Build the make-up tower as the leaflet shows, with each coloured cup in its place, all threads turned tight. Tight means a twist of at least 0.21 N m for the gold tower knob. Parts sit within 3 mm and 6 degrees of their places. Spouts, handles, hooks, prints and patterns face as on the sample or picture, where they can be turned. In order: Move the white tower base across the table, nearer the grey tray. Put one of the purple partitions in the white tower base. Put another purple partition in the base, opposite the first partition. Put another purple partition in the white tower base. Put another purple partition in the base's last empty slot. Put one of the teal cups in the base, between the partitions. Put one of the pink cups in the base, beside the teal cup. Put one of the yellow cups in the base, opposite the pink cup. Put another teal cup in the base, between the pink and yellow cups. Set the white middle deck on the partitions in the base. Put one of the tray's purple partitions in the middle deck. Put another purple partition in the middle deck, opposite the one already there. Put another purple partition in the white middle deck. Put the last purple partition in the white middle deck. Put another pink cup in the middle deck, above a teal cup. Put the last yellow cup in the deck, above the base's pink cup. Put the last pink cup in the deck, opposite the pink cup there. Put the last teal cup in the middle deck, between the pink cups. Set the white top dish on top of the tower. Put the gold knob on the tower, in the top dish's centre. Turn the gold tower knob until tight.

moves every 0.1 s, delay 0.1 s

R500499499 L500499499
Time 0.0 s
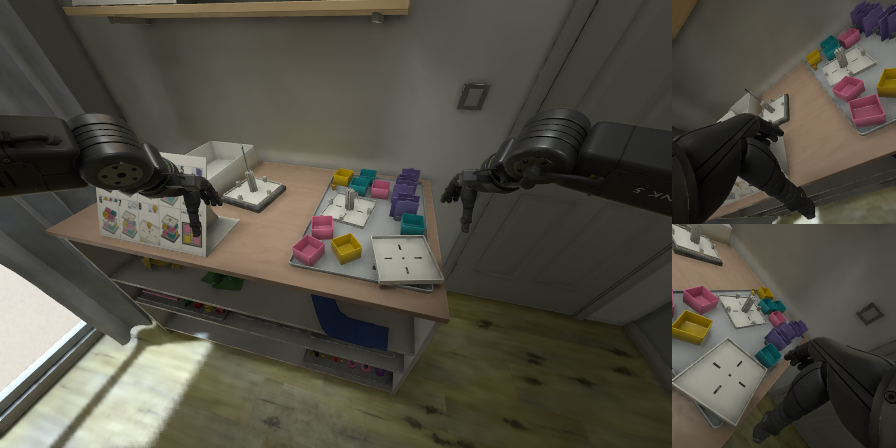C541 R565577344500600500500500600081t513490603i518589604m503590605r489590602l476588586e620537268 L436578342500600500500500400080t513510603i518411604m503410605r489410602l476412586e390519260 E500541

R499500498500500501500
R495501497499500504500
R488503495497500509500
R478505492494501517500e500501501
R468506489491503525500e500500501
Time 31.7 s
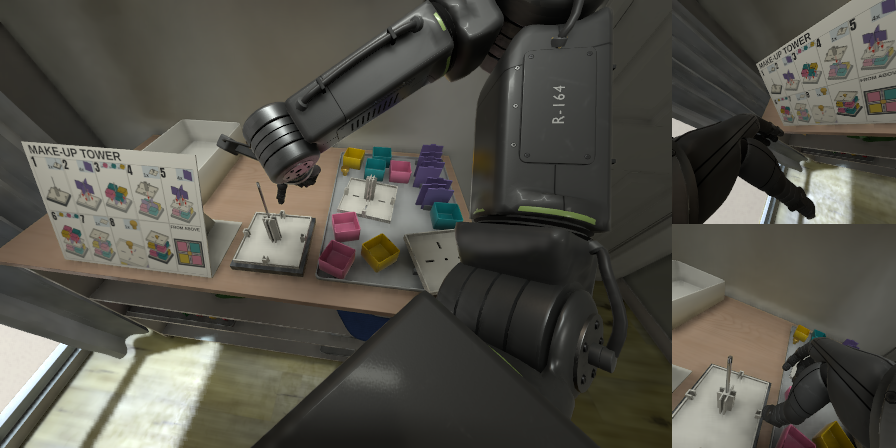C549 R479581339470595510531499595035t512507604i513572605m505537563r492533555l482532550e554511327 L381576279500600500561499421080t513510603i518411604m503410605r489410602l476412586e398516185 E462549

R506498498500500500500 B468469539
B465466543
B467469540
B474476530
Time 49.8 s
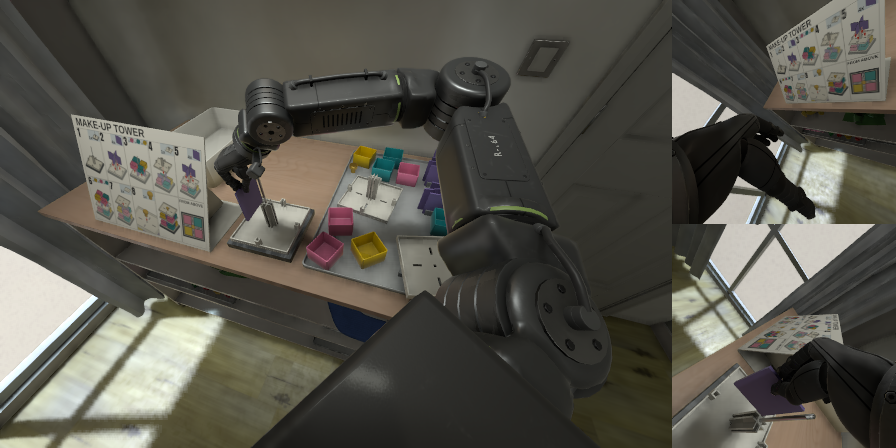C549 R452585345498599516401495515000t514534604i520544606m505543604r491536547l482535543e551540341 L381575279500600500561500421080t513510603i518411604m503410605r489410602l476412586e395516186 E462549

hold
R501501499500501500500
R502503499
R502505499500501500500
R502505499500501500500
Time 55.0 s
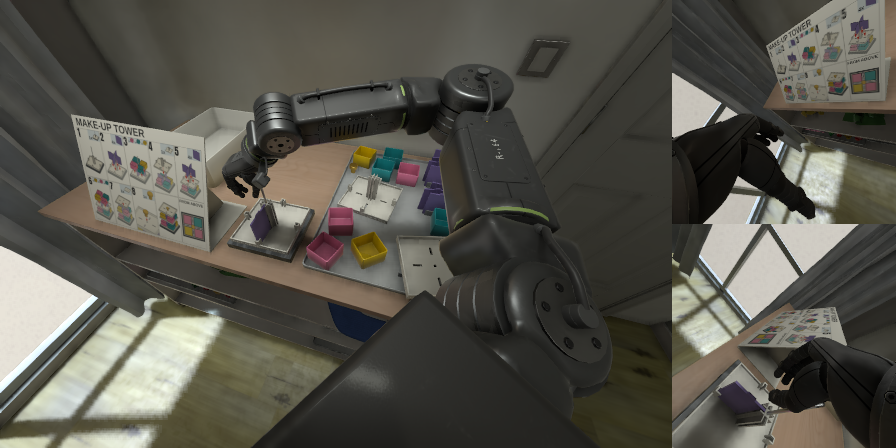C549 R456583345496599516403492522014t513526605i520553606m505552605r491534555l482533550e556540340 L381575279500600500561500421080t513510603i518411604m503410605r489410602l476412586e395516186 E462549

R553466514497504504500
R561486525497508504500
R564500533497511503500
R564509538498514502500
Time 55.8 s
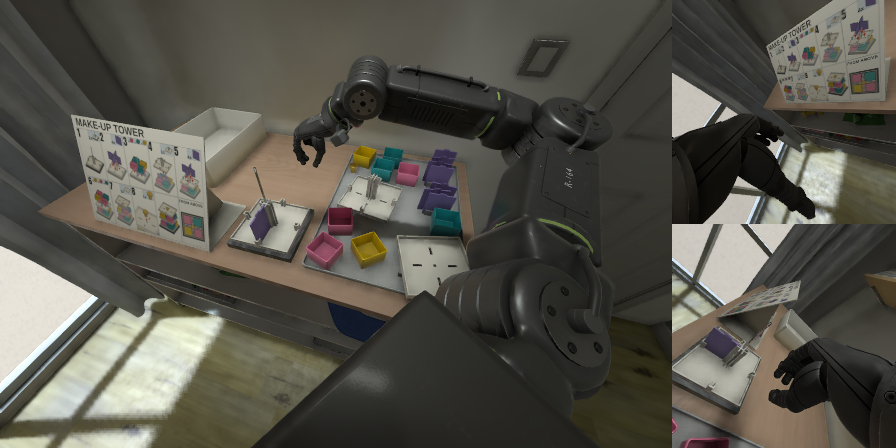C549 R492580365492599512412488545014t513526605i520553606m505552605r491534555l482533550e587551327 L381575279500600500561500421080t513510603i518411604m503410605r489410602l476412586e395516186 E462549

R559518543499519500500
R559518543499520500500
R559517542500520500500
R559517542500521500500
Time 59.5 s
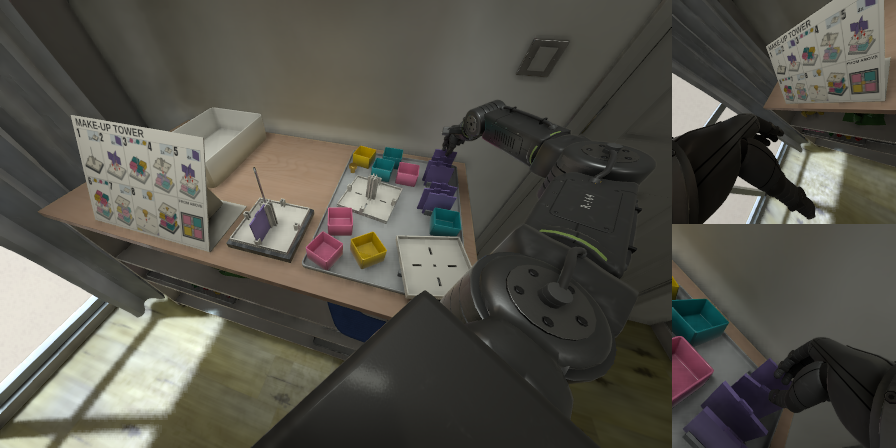C549 R597609421502599514515486598014t513526605i520553606m505552605r491534555l482533550e598559318 L381575279500600500561500421080t513510603i518411604m503410605r489410602l476412586e395516186 E462549

R501516498
R501516498501500500500
R501514498
R501510498
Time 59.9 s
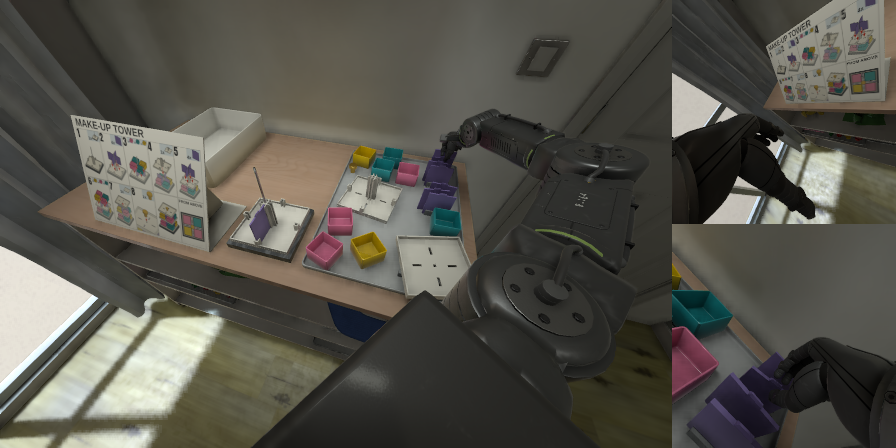C549 R597614421502599514515485598014t513526605i520553606m505552605r491534555l482533550e597559318 L381575279500600500561500421080t513510603i518411604m503410605r489410602l476412586e395516186 E462549

hold
hold
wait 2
R499499499t500504500i500496500m500498501
R499500499t500506500i500494500m500496501
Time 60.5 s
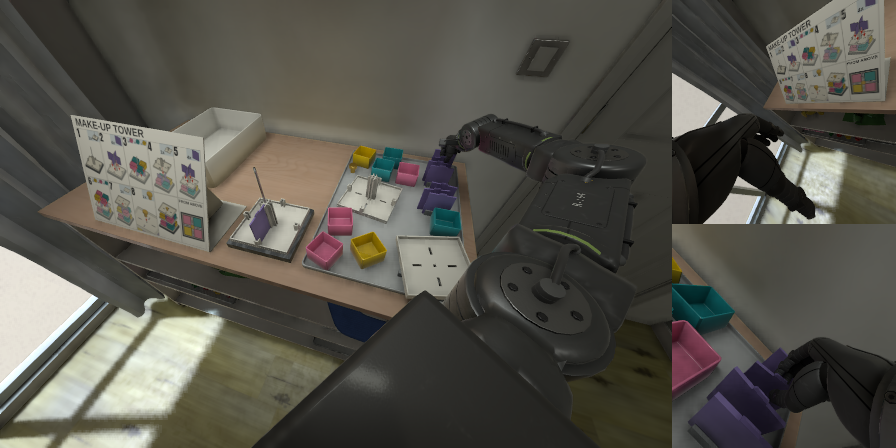C549 R597616421502599515515485598014t513526605i520553606m505552605r491534555l482533550e597559318 L381575279500600500561500421080t513510603i518411604m503410605r489410602l476412586e395516186 E462549

Ri500494499m500496500
R500500499t500506500i500493500m500494500
Rt500506500i500494500m500494500
R500497498i500496500m500495500
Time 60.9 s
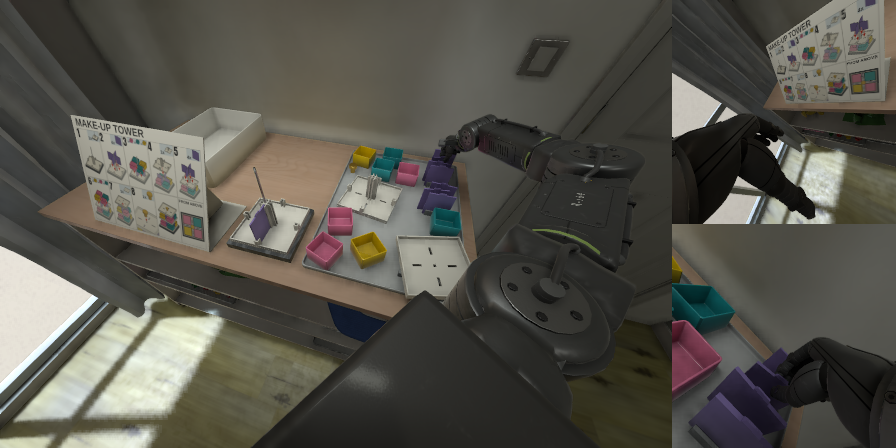C549 R597616421502599515515485598003t513532605i520546606m505547606r491534555l482533550e597559319 L381575279500600500561500421080t513510603i518411604m503410605r489410602l476412586e395516186 E462549

R500489498t500510496i498493497m500496497
R500480499t503528485i496485493m499488492r500500498l500500498
R500471499t507542471i493478488m498481487
R498464499500498500500t508544467i494476486m497479486r500500497
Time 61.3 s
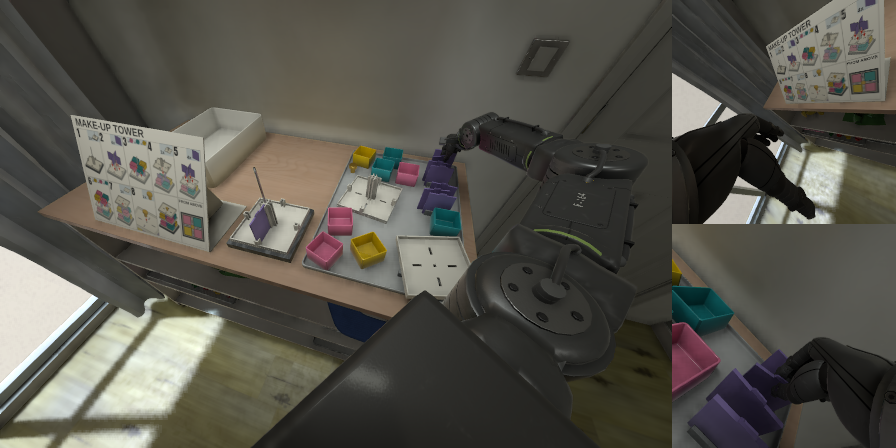C549 R597613421502599515515485598000t512534605i519544606m507545605r492534554l482533549e598559318 L381575279500600500561500421080t513510603i518411604m503410605r489410602l476412586e395516186 E462549

R489459501500494500500i494475485m496479485l501500498
R476456504501488500500m497478485r500500498
R460459506501483500500r500500498l501500498
R447465506501480501500t509542468i493476486r500500498l500500498
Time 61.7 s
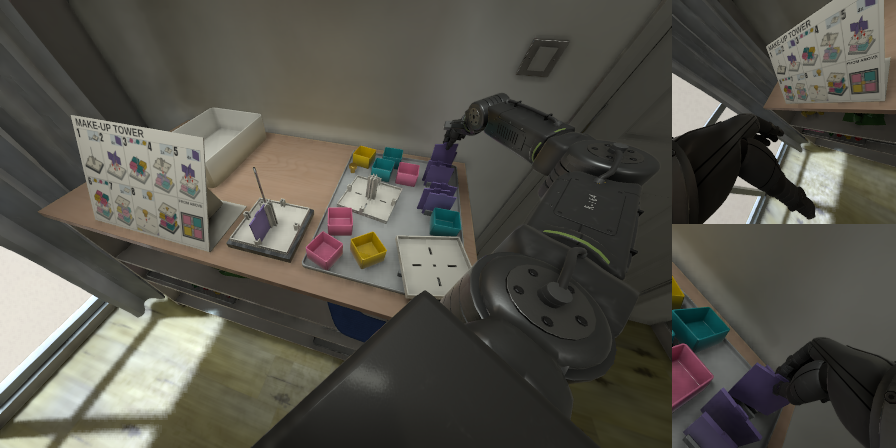C549 R593600422501599515507485599000t512535604i520544606m506545605r492534552l483533547e597558318 L381575279500600500561500421080t513510603i518411604m503410605r489410602l476412586e395516186 E462549

R438473502501479501500
R433479496501479501500r500500498l500500498
R432485489501479501500
R431489483500480501500
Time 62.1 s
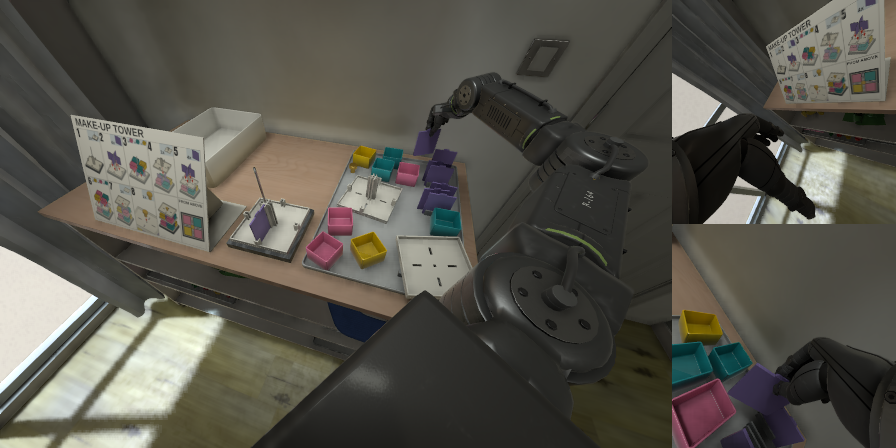C549 R573592423497599516485484598000t512535604i520544606m506546605r492534550l482533545e595557321 L381575279500600500561500421080t513510603i518411604m503410605r489410602l476412586e395516186 E462549

R432491479500480501500r500501498l500501499
R432493475500480501500
R433494472500480501500
R434496470499480501500
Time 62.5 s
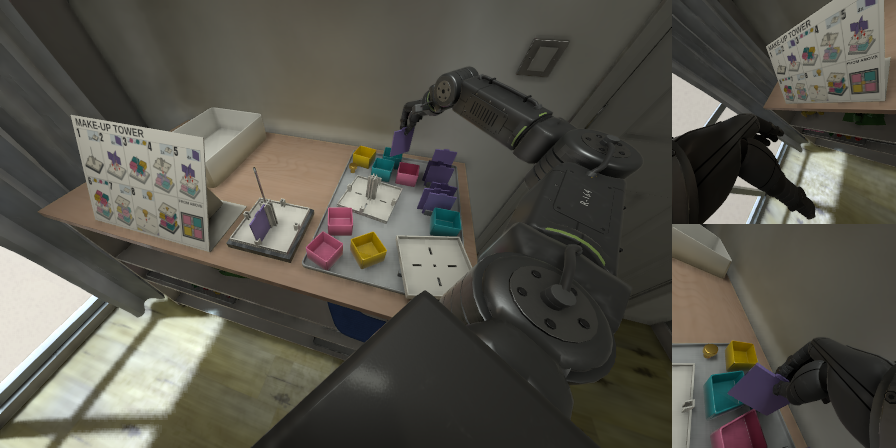C549 R551589417493599515463484592000t512535604i520544606m506546605r492535548l482534544e594557322 L381575279500600500561500421080t513510603i518411604m503410605r489410602l476412586e395516186 E462549

R436496468499480501500
R436497466499480501500
R436497465499480501500e490496509 Le500500502
R437497464498479501500
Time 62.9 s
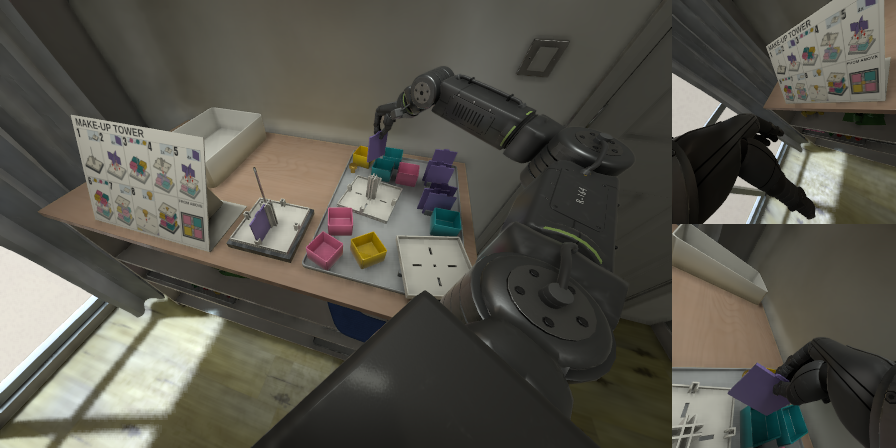C549 R530588407490599512444484581000t512535604i520544606m506546605r492535548l482534544e592556324 L381575279500600500561500421080t513510603i518411604m503410605r489410602l476412586e395516186 E462549

R437496464498479501500
R437496464498479500500
R437496465499479500500
R437496466499478500500
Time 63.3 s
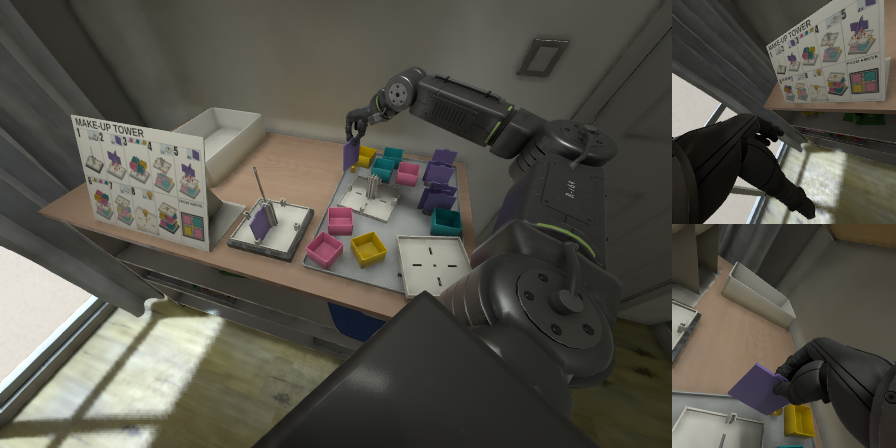C549 R510587396487599508427485567000t512535604i520544606m506546605r492535548l482534544e587555328 L381575279500600500561500421080t513510603i518411604m503410605r489410602l476412586e395516186 E462549

R436496467499478501500
R436496468499478501500
R435495469499479501500e462495520
R435495470499480501500e459493519
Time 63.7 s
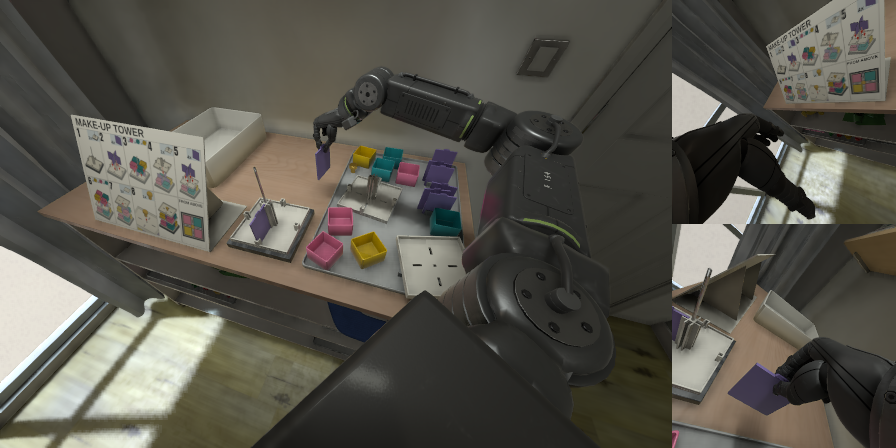C549 R489586386486599504413486547000t512535604i520544606m506546605r492535548l482534544e576554335 L381575279500600500561500421080t513510603i518411604m503410605r489410602l476412586e395516186 E462549

R438495471500482501500
R443495472500484501500
R454496476500488500500
R464497480500491500500t510542468m498477484r500501499l500501499
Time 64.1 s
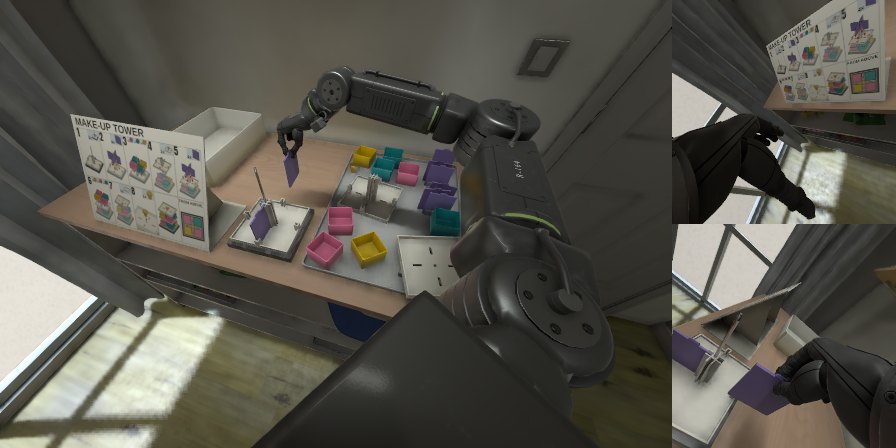C549 R469585377485599500405485529000t512535604i520544606m506546605r492535548l482534544e564552340 L381575279500600500561500421080t513510603i518411604m503410605r489410602l476412586e395516186 E462549

R474498485500494500500
R482499488
R490499492500498501500
hold
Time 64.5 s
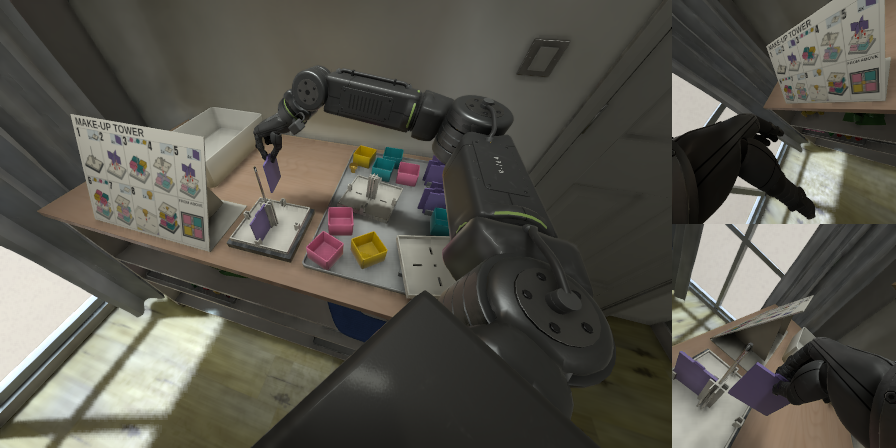C549 R460584372485599499404486523000t512535604i520544606m505545605r492535547l482535543e558552341 L381575279500600500561500421080t513510603i518411604m503410605r489410602l476412586e395516186 E462549

R499499498
hold
hold
hold
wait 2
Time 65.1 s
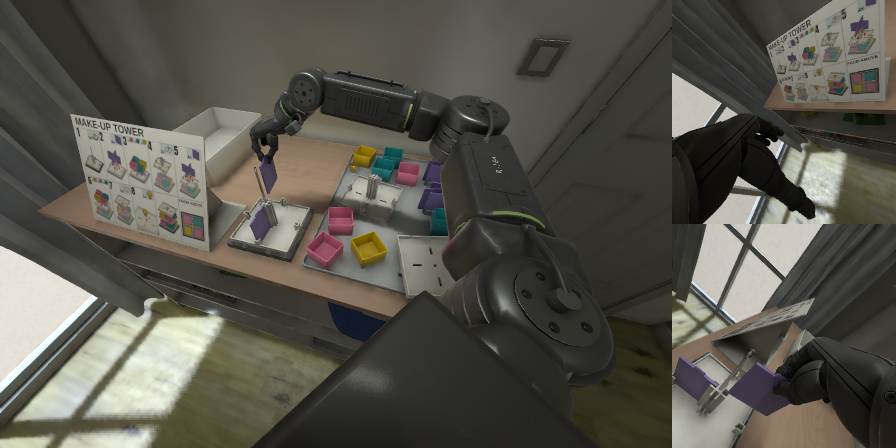C549 R460584372485599499404485522000t512535604i520544606m505545605r492535547l482535543e558552341 L381575279500600500561500421080t513510603i518411604m503410605r489410602l476412586e395516186 E462549

R502499500
hold
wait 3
R500501498500502500500
R500502497500505500500
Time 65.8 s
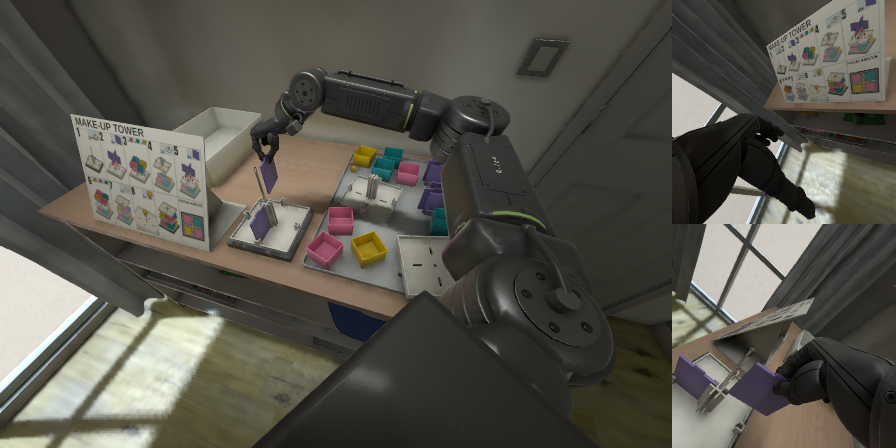C549 R460584372485599499404485522000t512535604i520544606m505545605r492535547l482535543e558552341 L381575279500600500561500421080t513510603i518411604m503410605r489410602l476412586e395516186 E462549

R500503496501508500500
R501504496501509500500
R501504496502509500500
R500503497501507501500
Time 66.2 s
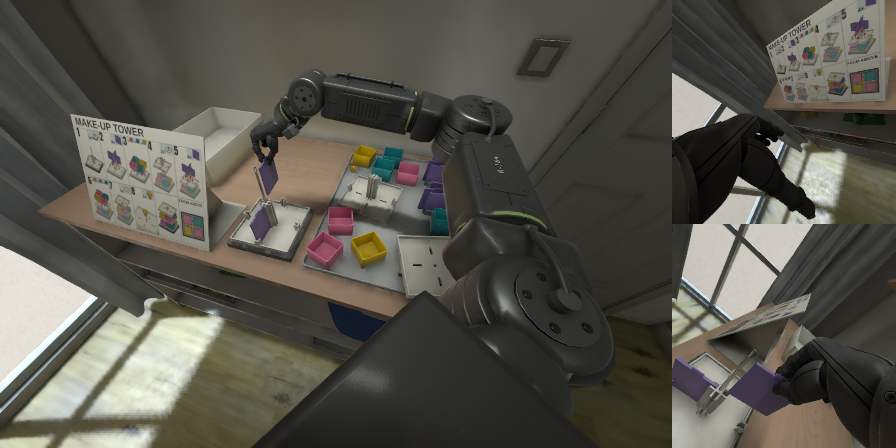C549 R460586371485599501406485530000t512535604i520544606m505545605r492535547l482535543e559552341 L381575279500600500561500421080t513510603i518411604m503410605r489410602l476412586e395516186 E462549

R500504498501505501500
R501506498
R501508499e500499500
R501508499
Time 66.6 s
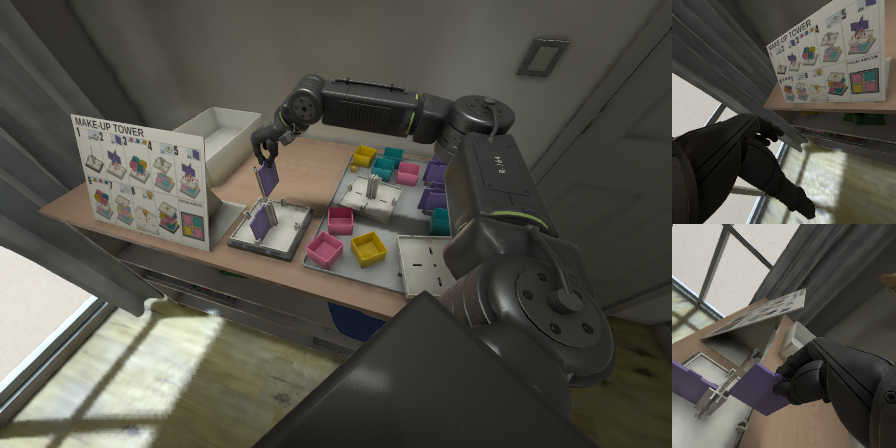C549 R460587371484599503408484535000t512535604i520544606m505545605r492535547l482535543e560552341 L381575279500600500561500421080t513510603i518411604m503410605r489410602l476412586e395516186 E462549

R500507499
R501507499
hold
R501502499
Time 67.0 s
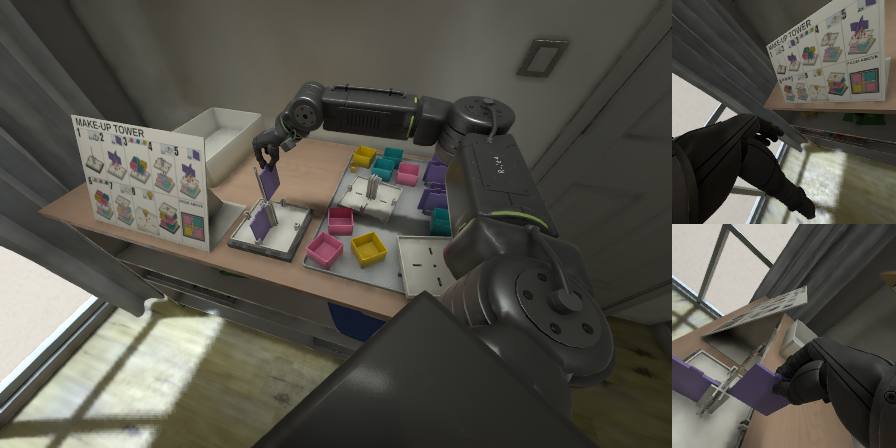C549 R460590371484599503408484535000t512535604i520544606m505545605r492535547l482535543e560552341 L381575279500600500561500421080t513510603i518411604m503410605r489410602l476412586e395516186 E462549

hold
hold
hold
R500507498
R500514497499499500500
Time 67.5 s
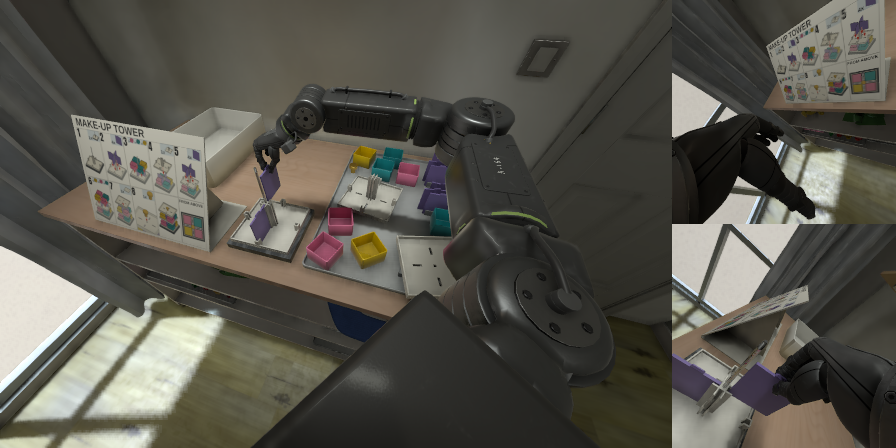C549 R460591371484599503408484535000t512535604i520544606m505545605r492535547l482535543e560553341 L381575279500600500561500421080t513510603i518411604m503410605r489410602l476412586e395516186 E462549

R500521497
R500524498
R500523498
R500521499
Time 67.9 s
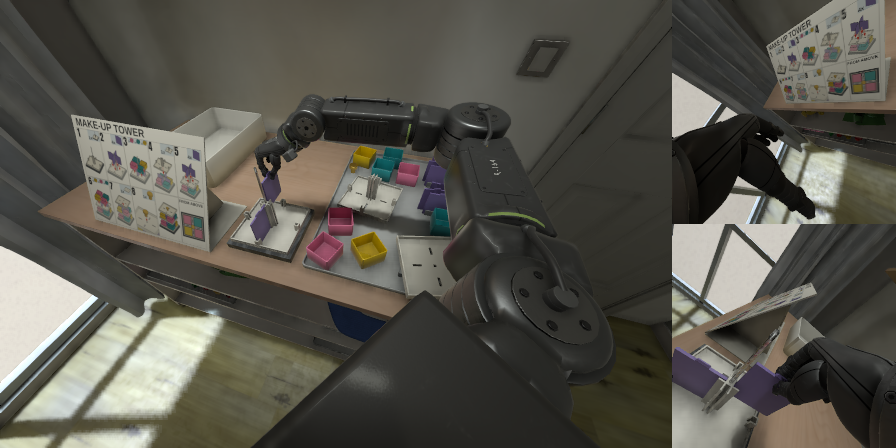C549 R460598370484599502407484534000t512535604i520544606m505545605r492535547l482535543e560555341 L381575279500600500561500421080t513510603i518411604m503410605r489410602l476412586e395516186 E462549

R501516499t510542469i493475485r499501500
R501512499
R501509499
R501507499
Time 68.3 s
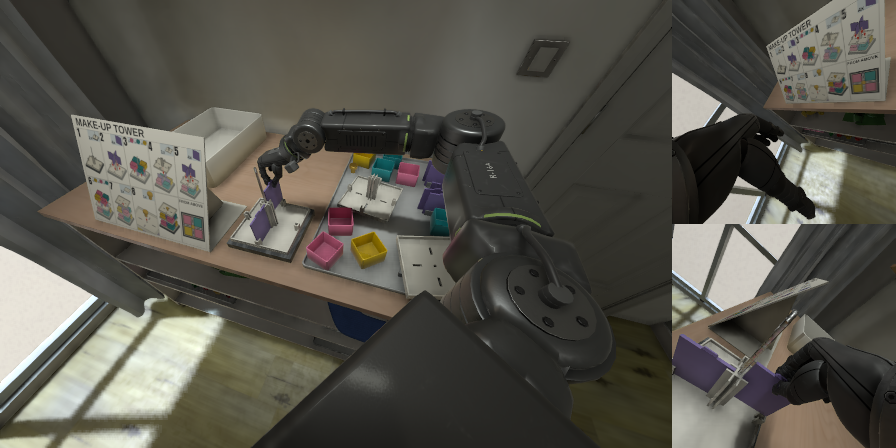C549 R460603370484599502407484534000t513535604i520544606m505545605r491536547l482535543e560557341 L381575279500600500561500421080t513510603i518411604m503410605r489410602l476412586e395516186 E462549

R501506499
R501507499
R500509499
R500511499
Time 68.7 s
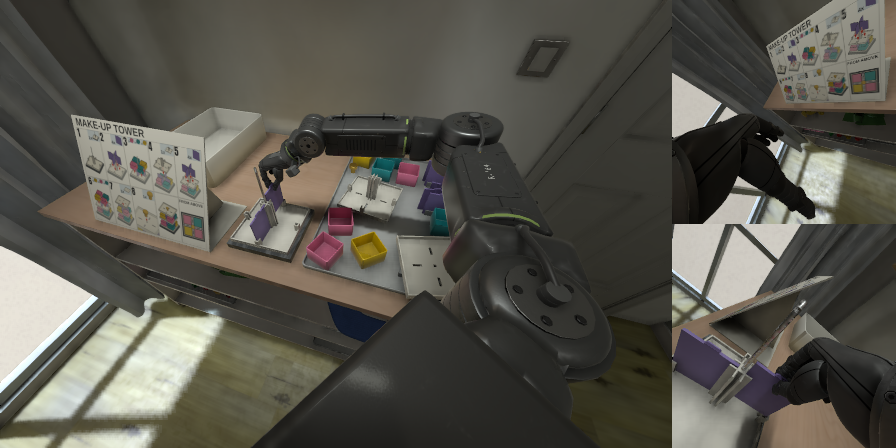C549 R460605370484599502407484534000t513535604i520544606m505545605r491536547l482535543e560558341 L381575279500600500561500421080t513510603i518411604m503410605r489410602l476412586e395516186 E462549

R500512499
R501512500
R501509500
hold
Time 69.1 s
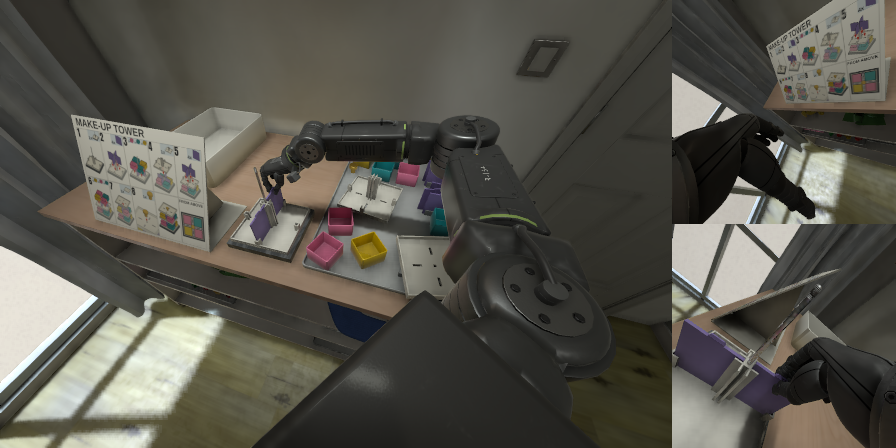C549 R459609370484599502407484534000t513535604i520544606m505545605r491536547l482535543e559560341 L381575279500600500561500421080t513510603i518411604m503410605r489410602l476412586e395516186 E462549

hold
hold
hold
Rt505524488i496487494m499488493
R501500499t500499500i500499500m500499500
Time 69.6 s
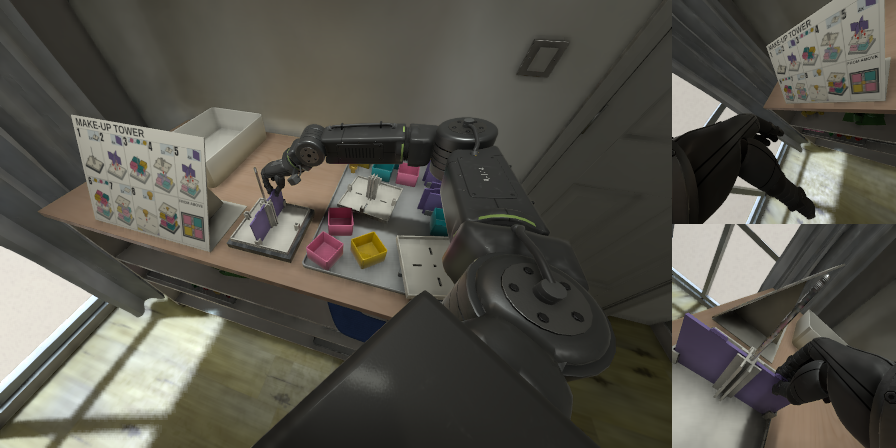C549 R460610370484599502407484534000t513535604i520544606m505545605r491536547l482535543e559560341 L381575279500600500561500421080t513510603i518411604m503410605r489410602l476412586e395516186 E462549

Ri501501500m499501500
R501499499t500499500i504501500m499502500
Rt500499499i502502499m500502499
R500497499t500498500i500503500m500503500
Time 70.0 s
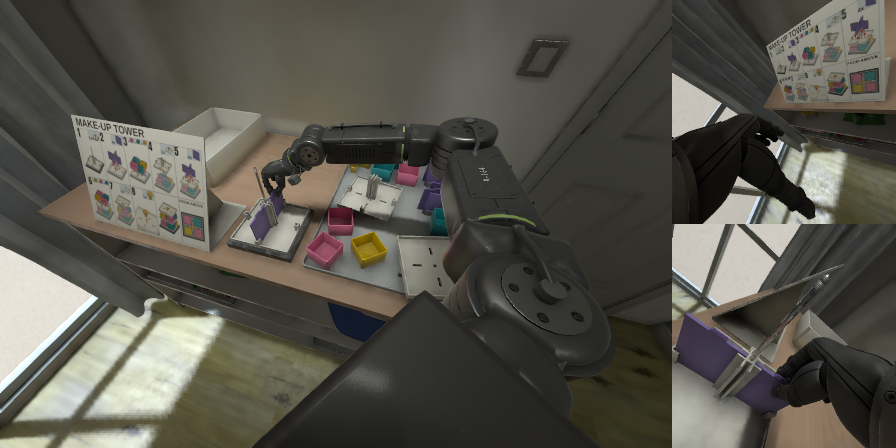C549 R460610370484599502407484534003t512532605i519546606m505547605r491536547l482535543e559560341 L381575279500600500561500421080t513510603i518411604m503410605r489410602l476412586e395516186 E462549

R500490499t500494500i500508499m499507500r500499503l500499503
R501482499i500507500m500506500
R504472500500503500500i500504500m500503500r500498506l501498505e503487499 Le500500503
R510466503500507500500t500499500r500500503l500500503e508485498
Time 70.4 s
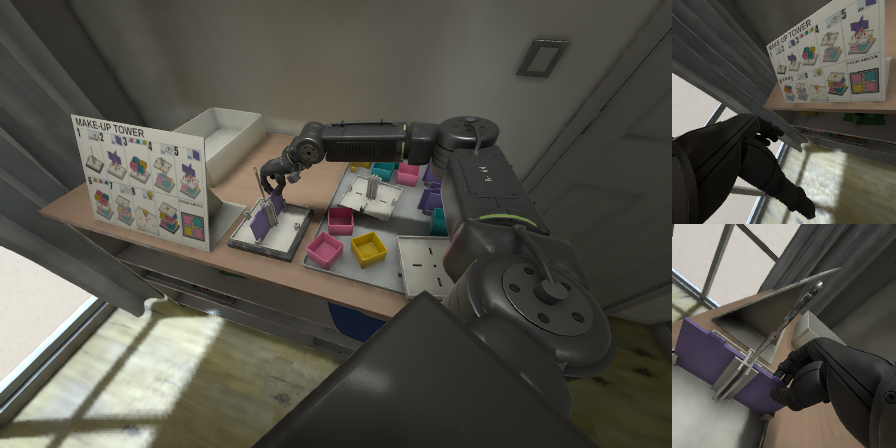C549 R460607370484599502407484534014t512527605i520553605m505553605r491535549l481534545e560558341 L381575279500600500561500421080t513510603i518411604m503410605r489410602l476412586e395516186 E462549

R523462511500513500500r500500503e517484495
R538463518501518500500r500500502l500500501e528487491
R553471526501521500500l500500501e536491487
R561481530501522499500
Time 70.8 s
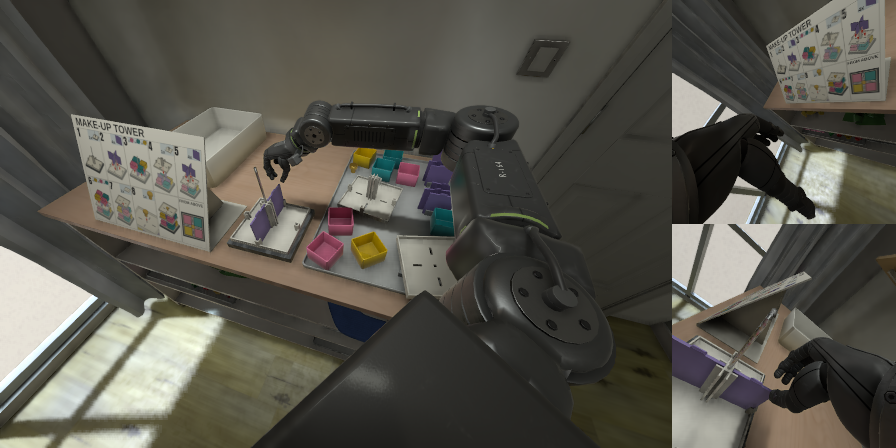C549 R468596375484599505413484547014t512526605i520553606m505553605r491535553l481534548e568554338 L381575279500600500561500421080t513510603i518411604m503410605r489410602l476412586e395516186 E462549

R566491532500522499500r500500501l501500501
R567497533500521499500r500500501
R567502533500521499500
R567505533501520499500
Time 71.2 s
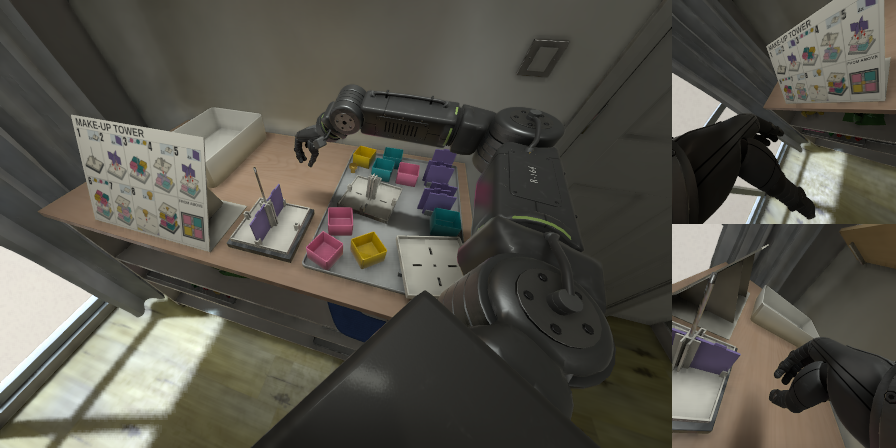C549 R488592385486599508427484567014t512526605i520553606m505553605r491534555l482534549e580555332 L381575279500600500561500421080t513510603i518411604m503410605r489410602l476412586e395516186 E462549

R567506534501520499500r500499501l500499501
R567507534501520499500
R567508533500521499500
R566509533500521499500
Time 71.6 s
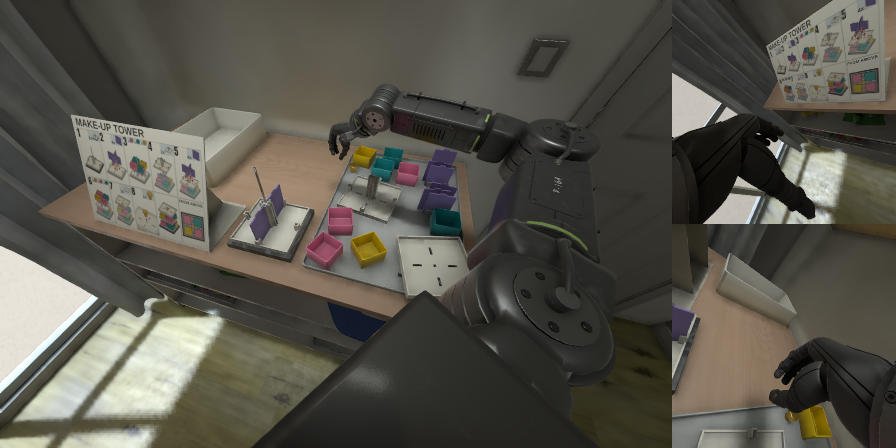C549 R510595397489599511444484581014t512526605i520553606m505553605r491534556l482533550e589556327 L381575279500600500561500421080t513510603i518411604m503410605r489410602l476412586e395516186 E462549

R566509533500521499500
R566509533500521498500
R567509532500522498500
R566509532500522499500
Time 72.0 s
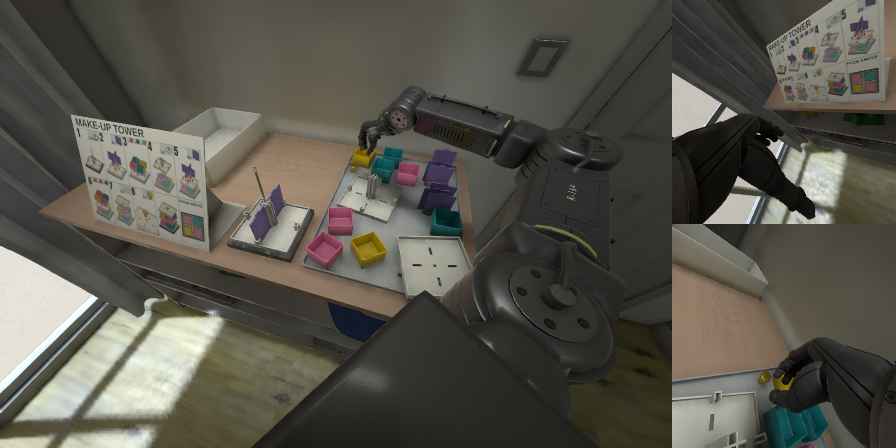C549 R531598408493599513464486592014t512526605i520553606m505553605r491534556l482533550e592557323 L381575279500600500561500421080t513510603i518411604m503410605r489410602l476412586e395516186 E462549

R566510532500522499500
R566510532501523499500
R567509532501523499500
R567509531501524499500e490498508 Le500500502
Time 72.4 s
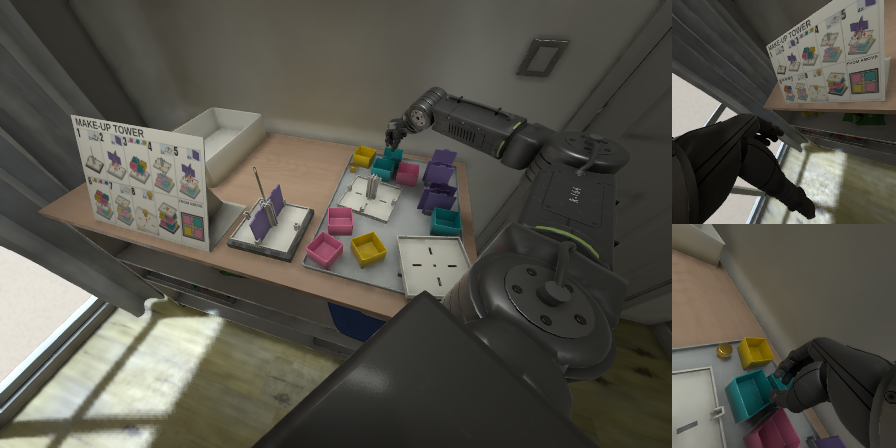C549 R553601418497599514488486598014t512526605i520553606m505553605r491534556l482533550e593558323 L381575279500600500561500421080t513510603i518411604m503410605r489410602l476412586e395516186 E462549

R567508530500525499500
R567507529501525499500
R567507526501525499500
R565507521501523499500
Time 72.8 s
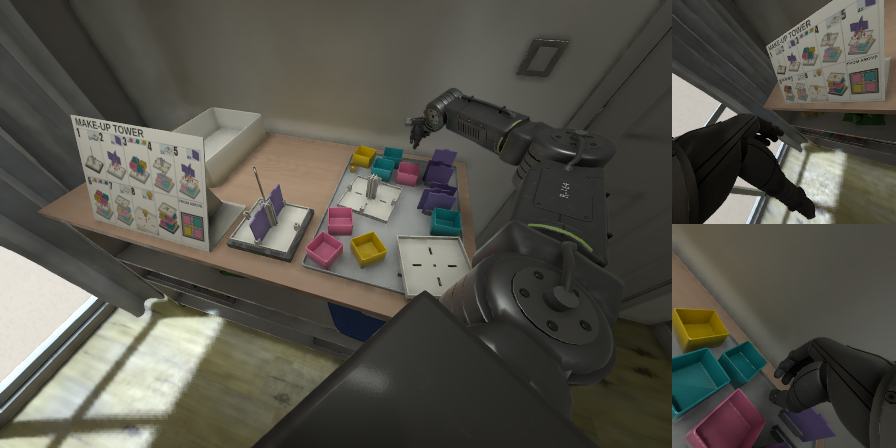C549 R575605428501599514515486598014t512526605i520553606m505553605r491534556l482533550e588557327 L381575279500600500561500421080t513510603i518411604m503410605r489410602l476412586e395516186 E462549

R558506514501519499500
R548504508501514499500
R536503503
R525501501501505499500
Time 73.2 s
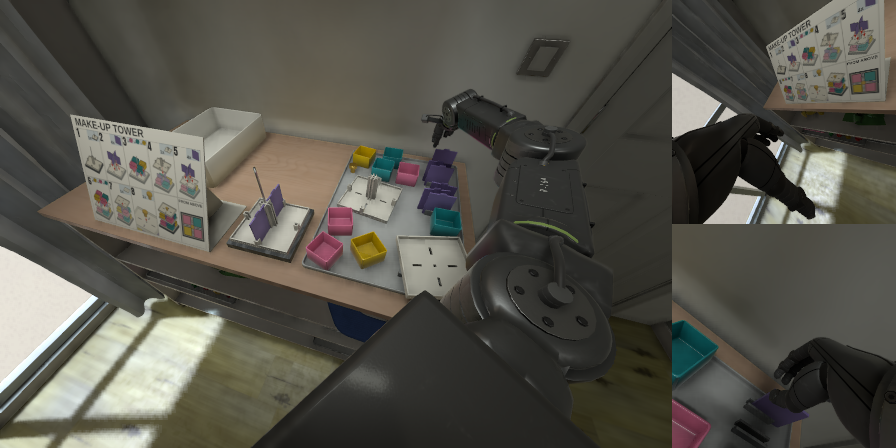C549 R593607433504599513534486593014t512526605i520553606m505553605r491534556l482533550e583559330 L381575279500600500561500421080t513510603i518411604m503410605r489410602l476412586e395516186 E462549

R515501499
hold
hold
hold
